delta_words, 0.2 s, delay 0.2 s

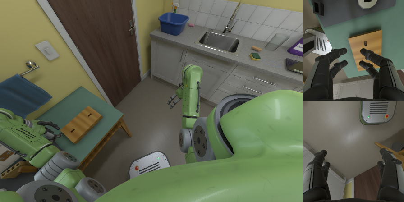R 195 589 377, 0 100 0, -93 0 -36, 126, tips 18 -74 147, 18 74 147, -18 74 147, -18 -74 147. L -572 611 166, 8 99 8, -65 0 76, 32, tips 18 24 146, 18 -24 147, -18 -24 146, -18 24 146. Base. Camera 808, 0 84 55, 100 0 0

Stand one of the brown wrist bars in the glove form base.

R right 0 L left 41 down 12 near 46 tipaway 1 ccw 17 tipright 1 close 1t500500500i500500500m500500500r500500500 B500500500
